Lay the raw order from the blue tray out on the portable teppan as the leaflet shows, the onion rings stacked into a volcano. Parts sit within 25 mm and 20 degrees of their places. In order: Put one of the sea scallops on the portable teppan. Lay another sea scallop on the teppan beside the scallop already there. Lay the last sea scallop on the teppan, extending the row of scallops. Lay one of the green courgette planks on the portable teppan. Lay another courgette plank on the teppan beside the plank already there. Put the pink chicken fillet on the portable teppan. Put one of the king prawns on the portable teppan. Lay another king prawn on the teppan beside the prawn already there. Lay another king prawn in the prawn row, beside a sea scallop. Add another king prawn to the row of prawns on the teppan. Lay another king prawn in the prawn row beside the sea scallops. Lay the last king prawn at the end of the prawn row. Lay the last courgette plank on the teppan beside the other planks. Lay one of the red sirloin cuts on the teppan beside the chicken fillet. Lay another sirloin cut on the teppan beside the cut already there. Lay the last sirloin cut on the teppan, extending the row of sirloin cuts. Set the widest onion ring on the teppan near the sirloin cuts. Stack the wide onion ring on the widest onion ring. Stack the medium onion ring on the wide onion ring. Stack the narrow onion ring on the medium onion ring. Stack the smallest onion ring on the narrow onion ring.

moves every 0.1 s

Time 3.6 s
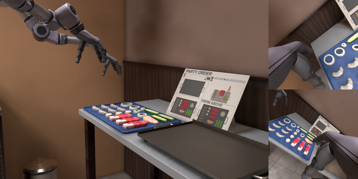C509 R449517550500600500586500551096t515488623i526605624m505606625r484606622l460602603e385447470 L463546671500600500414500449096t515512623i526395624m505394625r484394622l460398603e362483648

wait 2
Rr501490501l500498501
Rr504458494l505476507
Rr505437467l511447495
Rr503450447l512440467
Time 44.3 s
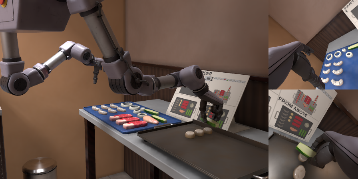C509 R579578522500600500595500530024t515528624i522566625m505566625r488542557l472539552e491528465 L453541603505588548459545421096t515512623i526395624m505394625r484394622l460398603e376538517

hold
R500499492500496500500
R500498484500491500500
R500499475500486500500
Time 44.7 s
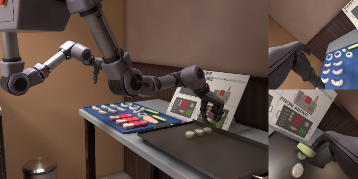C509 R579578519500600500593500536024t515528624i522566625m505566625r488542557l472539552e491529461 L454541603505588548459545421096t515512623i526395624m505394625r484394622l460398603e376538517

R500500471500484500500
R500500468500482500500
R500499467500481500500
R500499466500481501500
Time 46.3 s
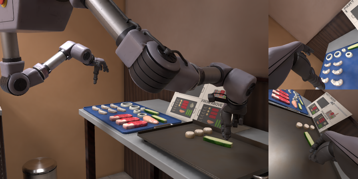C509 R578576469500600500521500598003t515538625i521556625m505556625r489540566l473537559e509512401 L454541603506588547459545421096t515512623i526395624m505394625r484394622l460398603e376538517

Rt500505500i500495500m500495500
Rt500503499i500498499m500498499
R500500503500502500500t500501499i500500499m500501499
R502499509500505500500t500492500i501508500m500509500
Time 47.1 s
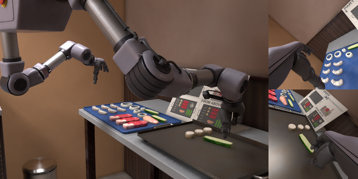C509 R580576477499600500539500592034t515522624i523571625m505571625r489540566l473537559e506518409 L454541603505588548459545421096t515512623i526395624m505394625r484394622l460398603e377539517

R505502525500517499500t500498500
R504505523500517499500
R503508520500516500500
R503511516500516500500
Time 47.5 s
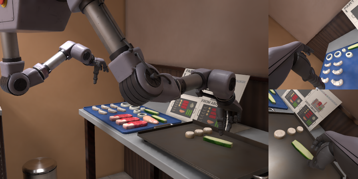C509 R582578487499600500560500580038t515520624i523573626m505573625r489540566l473537559e502525421 L454541603505588548459545421096t515512623i526395624m505394625r484394622l460398603e377539517

R503514511499513499500
R501518507499509499500
R500517504500505500500
hold
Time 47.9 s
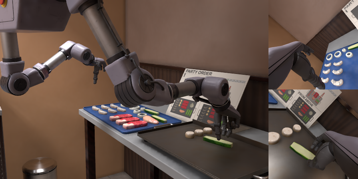C509 R583585491499600500571500570038t515520624i523573626m505573625r489540566l473537559e498529429 L454541603505588548459545421096t515512623i526395624m505394625r484394622l460398603e377539517

hold
hold
hold
R494503506
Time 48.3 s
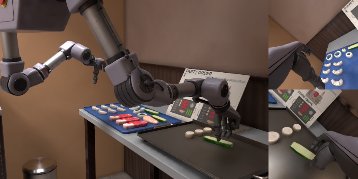C509 R583585491500600500572500570038t515520624i523573626m505573625r489540566l473537559e498529430 L454541603505588548459545421096t515512623i526395624m505394625r484394622l460398603e377538517

R489507512t500502500i500498500m500499500
R490510511t500506500i499494500m500495500
R497510504
R500508500t500505500i499494500m500495500
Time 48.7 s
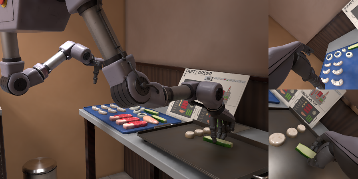C509 R580589494500600500572500570028t515526624i522568626m505569625r489540566l473537559e496530433 L454541603505588548459545421096t515512623i526395624m505394625r484394622l460398603e377538517

R500506499t500504500i499494500m500495500
Rt500504500i499494500m500495500
Rt500502499i500498499m500500499
Rt501507498i500497499m500499499r500500498l500500499
Rt501510497i500496498m500498498r500500497l500500497
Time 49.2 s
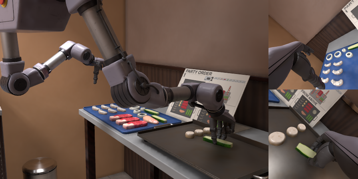C509 R580590494500600500571500570025t515527624i522566626m505567625r489540566l473537559e495530433 L454541603505588548459545421096t515512623i526395624m505394625r484394622l460398603e377538517

Rt501509498m500497499r500500497
Ri500494498m500496499r500500497l500500497
R500497500r500500497l500500498
R500492500r500500497l500500498
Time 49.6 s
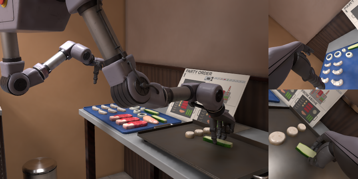C509 R580590494500600500571500570023t515528624i522565625m505567625r489540562l473537555e495530433 L454541603505588548459545421096t515512623i526395624m505394625r484394622l460398603e377539517

R500482500r500500497l500500498
R500474500
R501481500i500495499r500501497l500501498
R500492500
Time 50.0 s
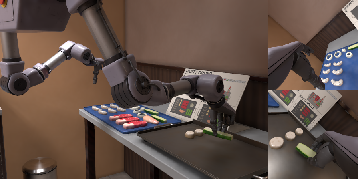C509 R580582494500600500571500570023t515528624i522565625m505566625r488541558l473538553e496530430 L454541603506588547459545421096t515512623i526395624m505394625r484394622l460398603e376538517

R500499501
Rr500501499l500501499
R501499500500499500500
R500495496500496500500
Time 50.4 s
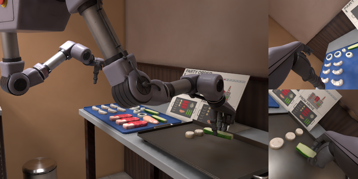C509 R580581494500600500571500570023t515528624i522565625m505566625r488542556l473539552e496530430 L454541603505588548459545421096t515512623i526395624m505394625r484394622l460398603e376538517

R500490490500492500500
R500490483500487500500r500501499l500501499
R500492478500485500500
R499494475500483500500
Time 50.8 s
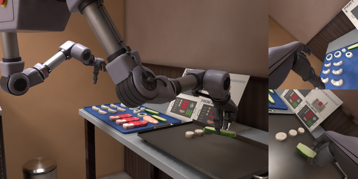C509 R580578487500600500558500581023t515528624i522565625m505566625r488543556l472540551e500526420 L454541603506588547459545421096t515512623i526395624m505394625r484394622l460398603e376538517

R499496472500482500500
R500497470500481500500
R500497469500481501500
R500498469500482501500
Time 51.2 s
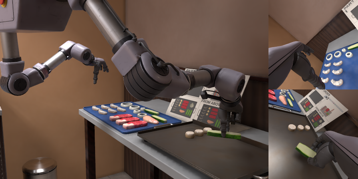C509 R579576475500600499534500594023t515528624i522565625m505566625r488543555l472540551e506517406 L454541603506588547459545421096t515512623i526395624m505394625r484394622l460398603e376538518

R500499468501482500500
R499500467501482500500
R499500467500481501500
R500500469500482501500
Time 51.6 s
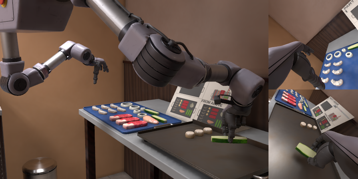C509 R579576461500600500508500600023t515528624i522565625m505566625r488543555l472540551e512507397 L454541603506588547459545421096t515512623i526395624m505394625r484394622l460398603e376538517

R500501469500481500500
R499502469500481500500
R499503469500481501500
R500505472499482501500
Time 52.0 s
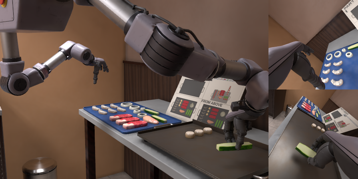C509 R578577448500600501480499598023t515528624i522565625m505566625r488543555l472540551e516502396 L454541603506588547459545421096t515512623i526395624m505394625r484394622l460398603e376538517

R500506473499482500500
R499508477500483500500
R500510480500485500500
R500514485499488500500
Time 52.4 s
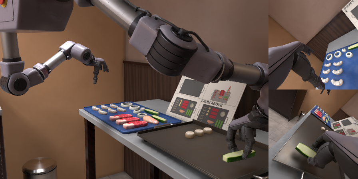C509 R578580438500600501457499590023t515528624i522565625m505566625r488543555l472540551e519503402 L454541603505588548459545421096t515512623i526395624m505394625r484394622l460398603e377538517

R500518489499491500500
R499519495499495500500
R500516499
R500512500
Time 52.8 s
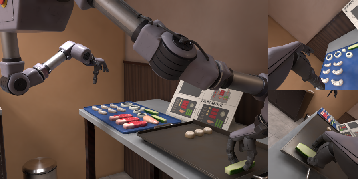C509 R578588435500600500449500586023t515528624i522565625m505566625r488543555l472540551e521506411 L454541603505588548459545421096t515512623i526395624m505394625r484394622l460398603e377539517

R500508500t500506498i500496499m500498499
R500505500t500502500i500499500m500499500
R501502500t500499500i500501500m500501500
hold
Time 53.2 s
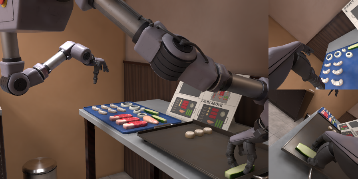C509 R578590435500600500449500586025t515526624i522566625m505567625r488543555l472540551e522507414 L454541603505588548459545421096t515512623i526395624m505394625r484394622l460398603e377538517

R500499500t500499500i500501500m500501500
R500489500i500501500m500501500
R501477499t500498500i500502500m500502500
R501471499t500499500i500503500m500501500r500499503l500499502
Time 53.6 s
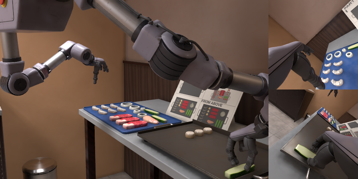C509 R578585435500600499449501586028t515525624i522568625m505569625r488543555l472540551e520505408 L454541603505588548459545421096t515512623i526395624m505394625r484394622l460398603e376538517

R500474500t500499500m500501500r500499505l500499504
R499484501r500499505l500499505
R499494500t500499500r500499505l500499505
Rr500499505l500499504
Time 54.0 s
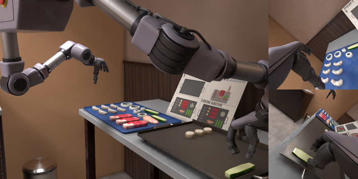C509 R578578435500600499449501586030t515524624i523570625m505569625r488541561l473539556e520502401 L454541603506588548459545421096t515512623i526395624m505394625r484394622l460398603e376539517

Rr500499504l500499503
Rr500499503 B500501501
Rl500500501 B503509506
B509523516
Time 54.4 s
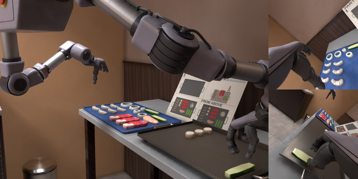C509 R578578436500600499448501586031t515524624i523570625m505569625r489540566l473538559e520501403 L452542604505588547460545420096t515512623i526395624m505394625r484394622l460398603e376538518

B514537526
B518547532
B518549534
B516543530
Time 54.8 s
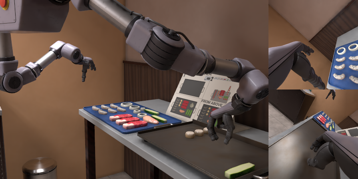C509 R570578469500600500441500581031t515524624i523570625m505570625r489540566l473538559e516502430 L431541625501588548467546418096t515512623i526395624m505394625r484394622l460398603e362538532

B512532522
B506517511
hold
hold
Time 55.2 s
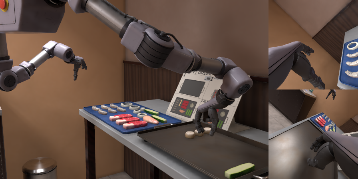C509 R565578484500600500438500578031t515524624i523570625m505570625r489540566l473538559e513502443 L420541634499588548470545416096t515512623i526395624m505394625r484394622l460398603e355538538

hold
hold
hold
hold
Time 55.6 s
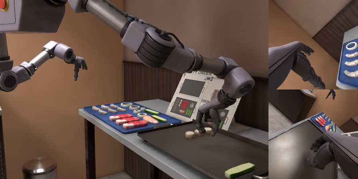C509 R566578483500600500438500578031t515524624i523570625m505570625r489540566l473538559e513502442 L420541633499588548470545416096t515512623i526395624m505394625r484394622l460398603e356538538

hold
R497499510500504500500t500499500i500501500m500501500
R494499520500509500500t500497500i500502500m500503500
R490499529500513500500i500502500
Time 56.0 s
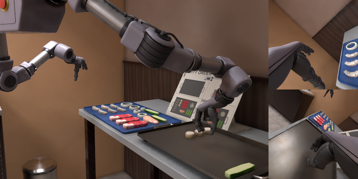C509 R565578487500600499443501582033t515523624i523571625m505571625r489540566l473538559e512502441 L420541633499588548470545416096t515512623i526395624m505394625r484394622l460398603e355538538

R488499534500515500500
R487500539500517500500i500501500
R487500541501518500500
R487500543501518500500
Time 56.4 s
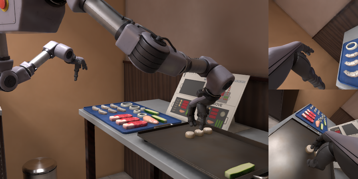C509 R560577503500600499465501594037t515521624i523572625m505572625r489540566l473538559e508506439 L420541633499588548470545416096t515512623i526395624m505394625r484394622l460398603e356539538

R487500541500518500500
R487499542500518500500
R486499542501519500500
R487499542501518499500
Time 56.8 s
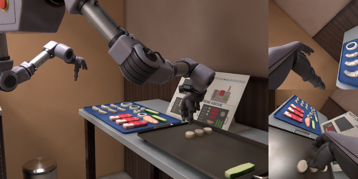C509 R554577521499600499491501600037t515521624i523572625m505572625r489540566l473538559e501515444 L420541633499588548470545416096t515512623i526395624m505394625r484394622l460398603e356539538

R487499541500518499500
R487498542500519500500
R487499542500519500500
R487499541500518500500
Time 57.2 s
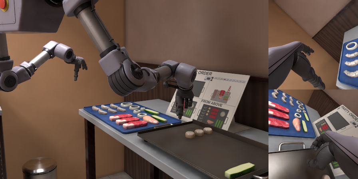C509 R549577539499600500518501598037t515521624i523572625m505572625r489540566l473538559e490526458 L420541633499588548470545416096t515512623i526395624m505394625r484394622l460398603e356539538

R487499540500518499500
R487499541500518499500
R487500542500518500500
R487500541500518500500
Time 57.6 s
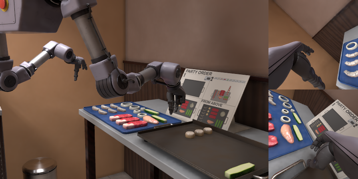C509 R544576556499600500543500590037t515521624i523572625m505572625r489540566l473538559e478533477 L420541633499588548470545416096t515512623i526395624m505394625r484394622l460398603e356539538

R487501540499518499500
R487504538499518499500
R488506538500519499500
R490510534500518499500
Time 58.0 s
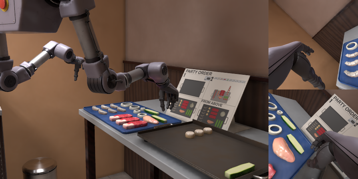C509 R539577573499600500566501575037t515521624i523572625m505572625r489540566l473538559e467532496 L420541633499588548470546416096t515512623i526395624m505394625r484394622l460398603e356539538

R491514530500517499500
R492518525500517500500
R493521520500515500500
R496523513500511499500
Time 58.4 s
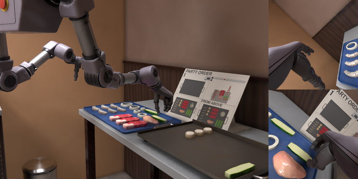C509 R535585585499600500582501557037t515521624i523572625m505572625r489540566l473538559e463528509 L420541633499588548470545416096t515512623i526395624m505394625r484394622l460398603e356538538

R498522507500507499500
R499514501
hold
hold
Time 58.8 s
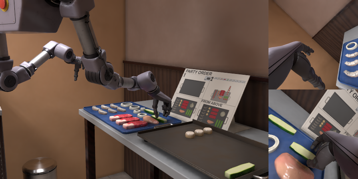C509 R534591586500600500586500551037t515521624i523572625m505572625r489540566l473538559e464527511 L420541633499588548470545416096t515512623i526395624m505394625r484394622l460398603e355538538

hold
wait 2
R501500500
R502500500
hold
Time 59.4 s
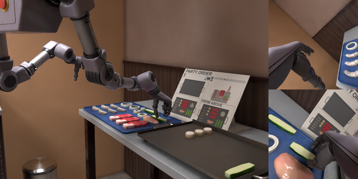C509 R535591586500600500586500551037t515521624i523572626m505572625r489540566l473538559e464527511 L420541633499588548470545416096t515512623i526395624m505394625r484394622l460398603e355538538

hold
hold
R495503508
R490506514t500501500i500498500m500499500
R491509512t500505500i499494500m500496500
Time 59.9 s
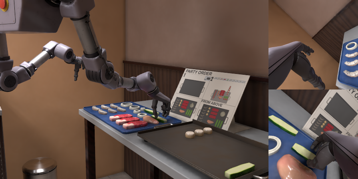C509 R533592589500600500586500551036t515521624i523572625m505572625r489540566l473538559e464525514 L420541633499588548470545416096t515512623i526395624m505394625r484394622l460398603e356538538

R497510504
R501509500i499494500m500496500
R501506500t500503500i499494499m500496500
Rt500503500i499494499m500496500
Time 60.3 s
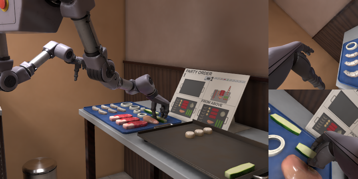C509 R532595590500600500586500551026t515525624i522565626m505567625r489540566l473538559e465524515 L420541633499588548470545416096t515512623i526395624m505394625r484394622l460398603e355538538

Rt500499500i500499500m500496500
R499501499t501502500i500499500m500500499
Rt501507499i500497499m500499499r500500499l500500499
Rt501509498i500496499r500500497l500500497
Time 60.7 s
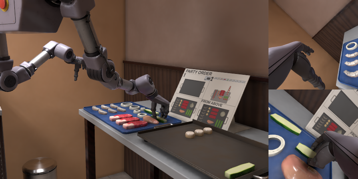C509 R532595590500600500586500551025t515526624i522565625m505566625r489540565l473538559e465524515 L420541633499588548470545416096t515512623i526395624m505394625r484394622l460398603e355538538

Ri500495499m500497500
R500497500r500500497l500500498
R500492500r500500497l500500498
R500482500m500497499l500500498
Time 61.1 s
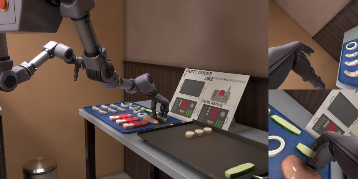C509 R532593590500600500586500551024t515526624i522565626m505566625r489540561l473538555e464525515 L420541633499588548470545416096t515512623i526395624m505394625r484394622l460398603e355539538

R500472500r500500497l500500498
R500464500
R500463501r500501498l500501498
R500476500
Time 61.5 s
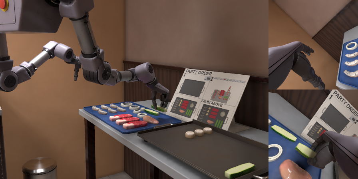C509 R532579590500600500586500551024t515526624i522564626m505566625r488541559l473538553e461526514 L420541633499588548470545416096t515512623i526395624m505394625r484394622l460398603e355538538

R500490500
Rt500507499r500501499l500501499
hold
hold
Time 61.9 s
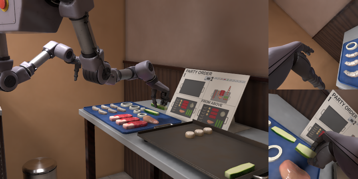C509 R532578590500600500586500551024t514526624i522564626m505566625r488542558l472540552e461526514 L420541633499588548470545416096t515512623i526395624m505394625r484394622l460398603e355538538

hold
B500495495
B501483481
B502469464
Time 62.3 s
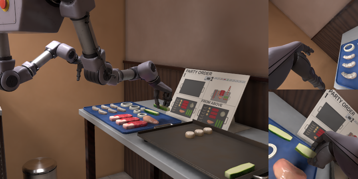C509 R538578584500600500588500548024t514526624i522564626m505566625r488542557l472540552e464526511 L428541631501588548467545417096t515512623i526395624m505394625r484394622l460398603e359538537

B503461454
B503465459
B502478473
hold
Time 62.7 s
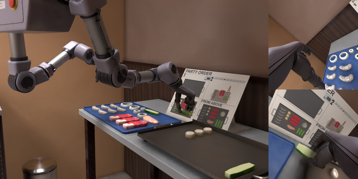C509 R560578561500600500592500539024t514526624i522564626m505566625r488542557l472540552e477526496 L455541619506588547459545421096t515512623i526395624m505394625r484394622l460398603e376539534

hold
hold
hold
hold
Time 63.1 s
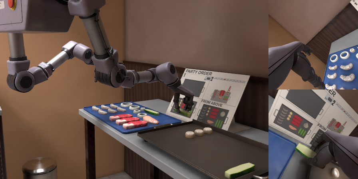C509 R558578562500600500592500539024t514526624i522564626m505566625r488542557l472540552e477526496 L453541620506588548459545421096t515512623i526395624m505394625r484394622l460398603e375538534

hold
hold
hold
R502499490500496500500
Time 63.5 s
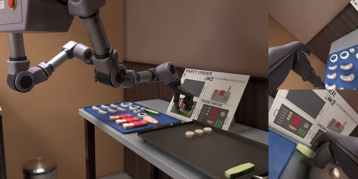C509 R558578562500600500592500540024t514526624i522564626m505566625r488542557l472540552e477526496 L453541620506588548459545421096t515512623i526395624m505394625r484394622l460398603e376538534

R503499478500491500500
R504500467500488500500
R505500462500485500500
R506499458500483500500
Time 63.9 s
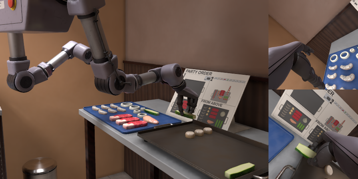C509 R559578548500600500582500557024t514526624i522564626m505566625r488542557l472540552e477531484 L453541620506588547459545421096t515512623i526395624m505394625r484394622l460398603e375538534

R506499455500482500500
R506499454500482500500t502507499
R506499455500482501500
R506499456500482501500
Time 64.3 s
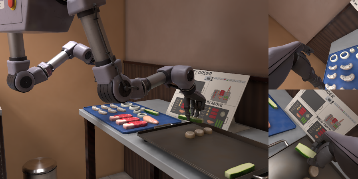C509 R562577529500600500564500577024t515526625i522564626m505566625r488542557l472540552e482535463 L453541620506588547459545421096t515512623i526395624m505394625r484394622l460398603e375538534

R506499455500482500500
R506499454500482500500
R507499455500482501500
R507498454500482501500
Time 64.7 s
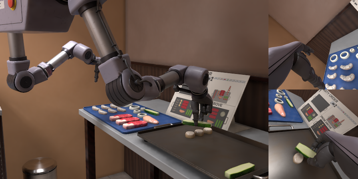C509 R564577509501600500541500591024t515526625i522564626m505566625r488542557l472540552e492530439 L453541620506588547459545421096t515512623i526395624m505394625r484394622l460398603e375538534

R507498454500482501500
R506499455500482501500
R506499456500483501500
R506499455500482501500
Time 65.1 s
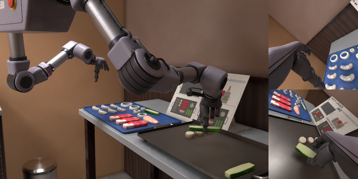C509 R566576490500600499516500599024t515526625i522564626m505566625r488542557l472540552e502516417 L453541620506588547459545421096t515512623i526395624m505394625r484394622l460398603e375538534

R507499455500482500500
R507499455501482500500
R506499455500482501500
R505500456500482501500
